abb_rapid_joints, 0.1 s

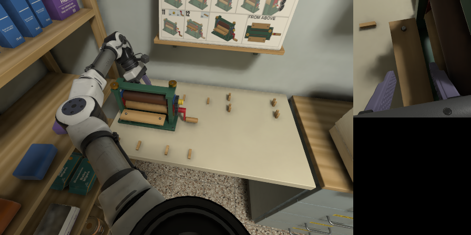R joints -57 88 87 51 -115 -101 -90, 795 240 97, -12 -49 -86, -99 0 14, 54. Torso joints 676. Base. Head 10 50. Camera 246 14 603, 64 12 -76, 18 -98 0
MoveAbsJ [-56.6,87.7,86.7,51.3,-115.3,-100.9,-89.8], vmax, fine, tool0;
g_MoveTo 53.9;
Set_torso [675.7];
Set_base [0.0,0.0,0.0];
Set_head [10.5,49.8];

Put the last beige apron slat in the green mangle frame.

MoveAbsJ [-54.9,90.0,85.2,46.5,-115.7,-104.6,-88.4], vmax, fine, tool0;
Set_base [-0.1,0.0,0.0];
Set_head [10.4,49.7];
